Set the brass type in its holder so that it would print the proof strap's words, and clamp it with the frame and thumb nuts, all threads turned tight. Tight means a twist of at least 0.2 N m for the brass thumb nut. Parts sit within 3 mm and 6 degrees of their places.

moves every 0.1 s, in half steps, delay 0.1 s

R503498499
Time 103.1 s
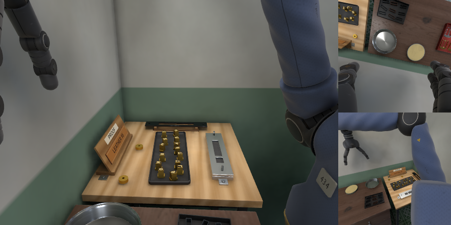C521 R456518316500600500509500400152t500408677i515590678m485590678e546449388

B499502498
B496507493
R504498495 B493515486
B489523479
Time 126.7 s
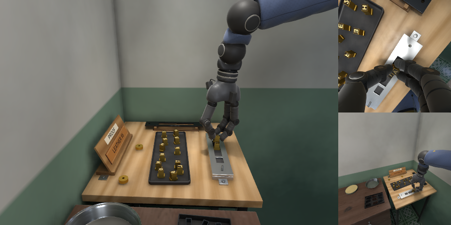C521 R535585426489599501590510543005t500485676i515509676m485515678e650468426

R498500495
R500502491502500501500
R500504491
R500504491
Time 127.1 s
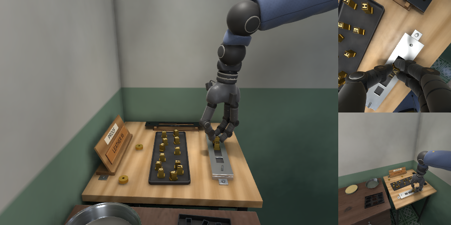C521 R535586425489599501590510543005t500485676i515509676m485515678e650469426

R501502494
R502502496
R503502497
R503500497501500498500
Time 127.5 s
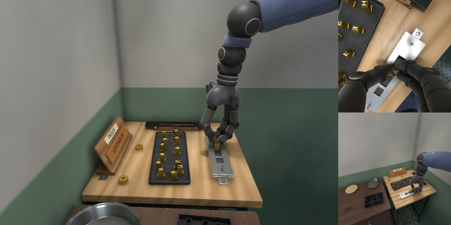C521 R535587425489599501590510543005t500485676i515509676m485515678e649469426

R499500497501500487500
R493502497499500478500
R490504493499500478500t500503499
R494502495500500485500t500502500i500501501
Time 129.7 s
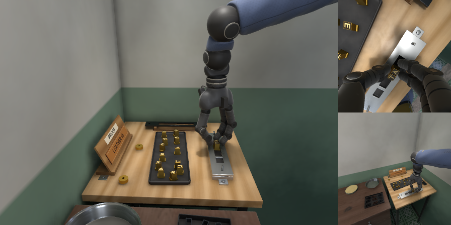C521 R534589424503600501590496543015t500480677i515516678m485519679e635467422

R488468501500496500500t500501500i500501500m500498500
R465474509500490500500
R433484518499484502500i500499500
R402492528499478502500e408506465
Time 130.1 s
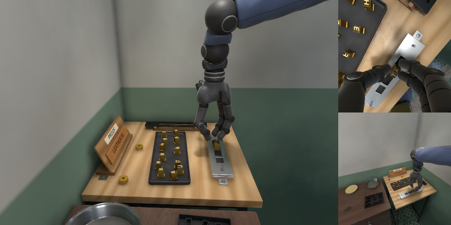C521 R529583426503600501588497547014t500481677i515518678m485518679e629465419

R389498533498472504500e393510456
R387502533500472504500e393520454
R414504525502478505500e417524465
R450504513503488503500e452522481
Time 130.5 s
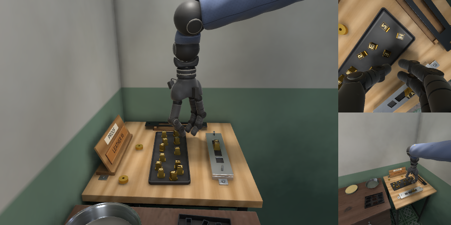C521 R508584432502600499579499561014t500481677i515517678m485517678e612467411

R482500505503494503500
hold
hold
R501498498
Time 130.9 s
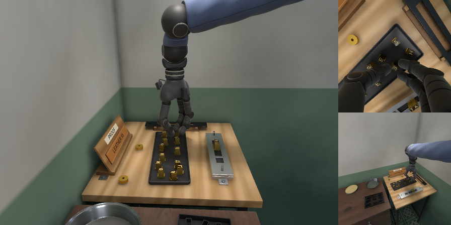C521 R502585434500600500575500566014t500481677i515517678m485517678e606469409

hold
R501500498500502500500
R501506498
R501512498500502500500
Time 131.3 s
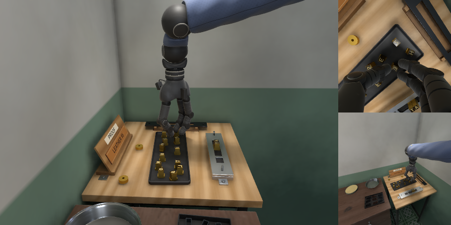C521 R501585434500600500576500565014t500481677i515517678m485517678e606469409

R501518498
R501518498
R501514498e492528507
R500508496t500506500i500495500m500494500e492528507
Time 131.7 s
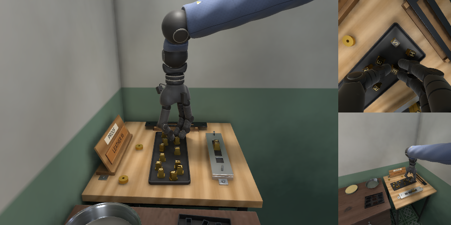C521 R502589435500600500576500565014t500481677i515517678m485517678e606471410

hold
R501498498t500506500i500495500m500494500
Rt500500499i500495500m500499499
Ri500495500
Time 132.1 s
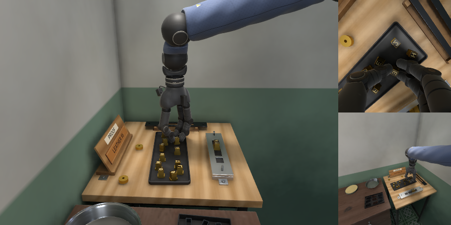C521 R501591435500600500576500565007t500485678i515512678m485515680e606474411

Rt500504498i500499499m500495498
Rt500508498i500499499m500493498
hold
R502490496
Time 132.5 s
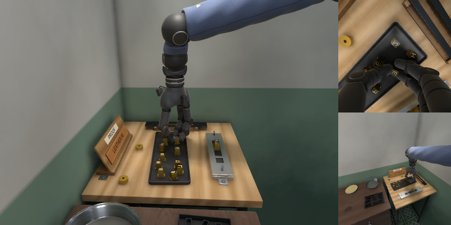C521 R502591435500600500576500565005t500485677i515509678m485515679e606474411

R502480496
R502466496t500504498
R502456496
R518458495499504502500
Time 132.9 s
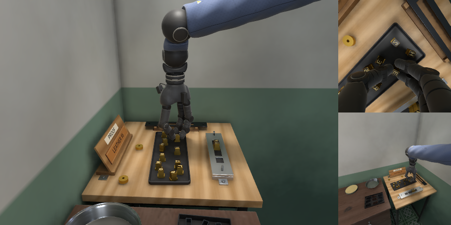C521 R502587435500600500576500565004t500486677i515509677m485516679e607472411

R548470491500512504500
R581482486501518507500
R604492483500522509500
R609494481498524510500e632506553
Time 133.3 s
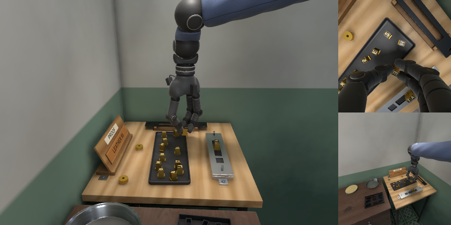C521 R514581433496600501582503557004t500486677i515509677m485516679e628468419

R607498480496524509500e631510545
R585502481497520507500
R550510487498512504500
R520514494
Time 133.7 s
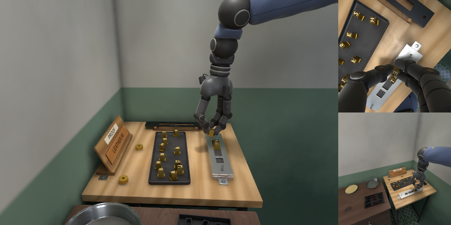C521 R532582430489599501589509545004t500486677i515509677m485516679e648469426

R503514497
R501508498
hold
hold
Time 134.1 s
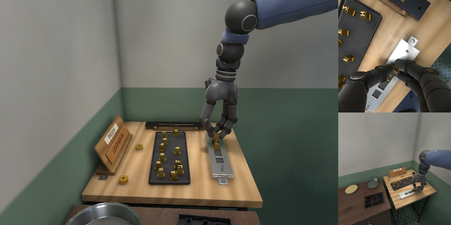C521 R535585430489599501590509543004t500486677i515509677m485516679e651471427

hold
hold
hold
hold
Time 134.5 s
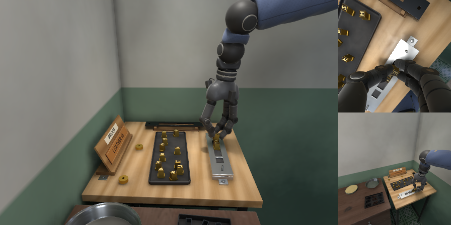C521 R535585430489599501590509543004t500486677i515509677m485516679e651471427

R498500495501502498500
R497502492502502496500
R497504492502500495500
R498504495501500494500
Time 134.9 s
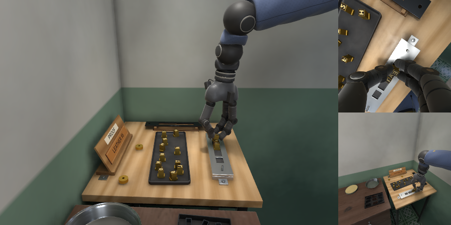C521 R535586429491600501590508542004t500486677i515509677m485516679e649471427

R498504495t500504499m500491497
R500504496
R503502497
R505500498
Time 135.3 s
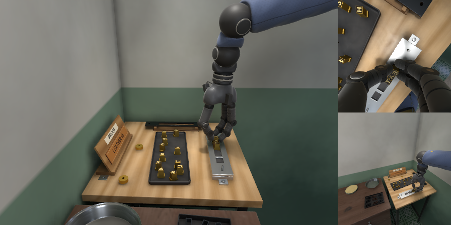C521 R535587429493600501590506542004t500485677i515509677m485515679e646471426

R500500496500500491500
R494502495500500480500
R489502495499500478500
R491502496499500482500
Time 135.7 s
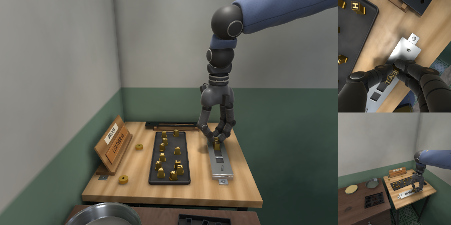C521 R534588428504600501591496542004t500485677i515509677m485515679e636470423

hold
hold
hold
hold
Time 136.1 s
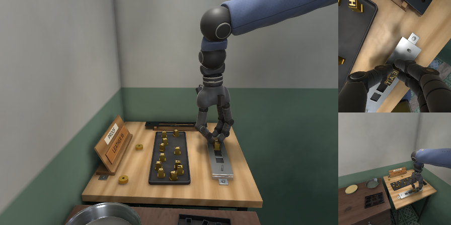C521 R534589428507600501590493542004t500486677i515509677m485515679e632470422

Rt500502499m500495498
Rt500501500m500499500
Rt500498500i500502500m500501500
Rt500497500i500503500m500502500
Rt500495500i500505500m500503499
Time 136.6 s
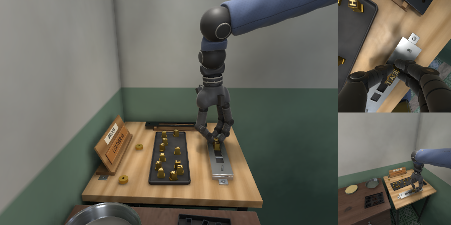C521 R534589428507600501590493542006t500485677i515510677m485517680e632470422

Rt500493500i500507500m500504499
Ri500506500m500502499
Rt500495500m500500499
R502492496i500503500
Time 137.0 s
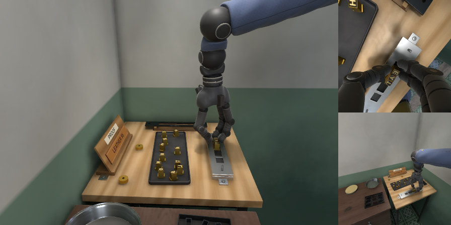C521 R534589428507600501590493542015t500480676i515516677m485520679e632470422

R502478496i500502501m500499500
R490468502500506500500t500501501m500499500
R469470515501514503500t500502501
R440480530503526503500t500502500
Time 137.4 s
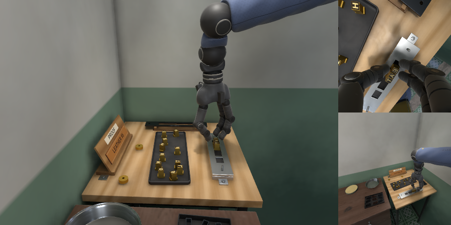C521 R533585429507600500591493541019t500478677i515519678m485519678e632468421

R411492548502540505500e420524477
R394500556501548507500
R393502557503550508500
R413504547503540508500
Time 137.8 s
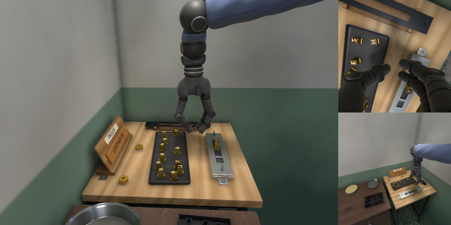C521 R515583438504600499599496515017t500480677i515519678m485519678e617472417

R448504527504524506500
R480502511503510503500
hold
hold
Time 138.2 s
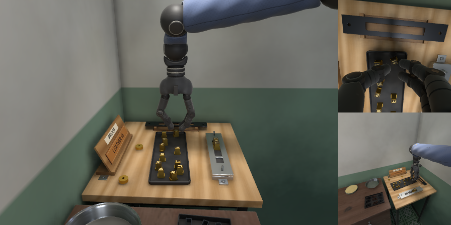C521 R503585445501600499600499495017t500480677i515519678m485519678e606478413

hold
R499498497
R499500497
R502504496
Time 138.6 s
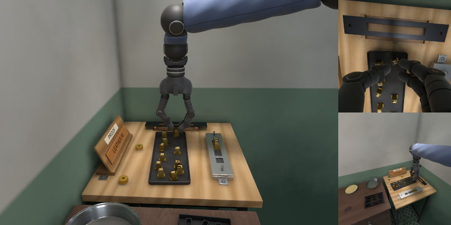C521 R502585445500600500600500495017t500480677i515519678m485519678e606478413

R502512496
R502518496
R501518498
R501516498
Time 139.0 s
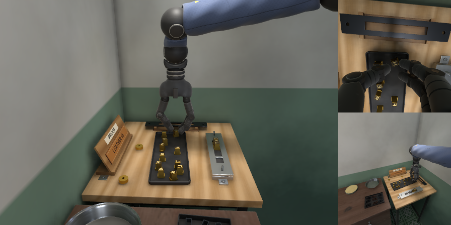C521 R502588445500600500600500495017t500480677i515519678m485519678e606479413

R500510496t500505500i500494500m500494500
R500502496
Rt500505500i500494500m500494500
Rt500501500i500499500m500494500
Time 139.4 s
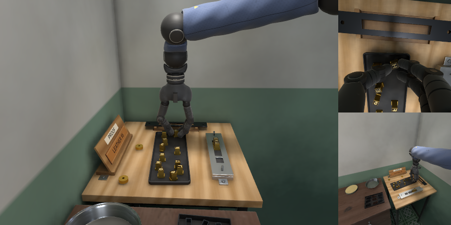C521 R502591445500600500600500495010t500483677i515516679m485515678e606481414

Ri500499499m500494499
Rt500502499i500497499m500499499
Rt500505498i500494498m500499499
Rt500506498
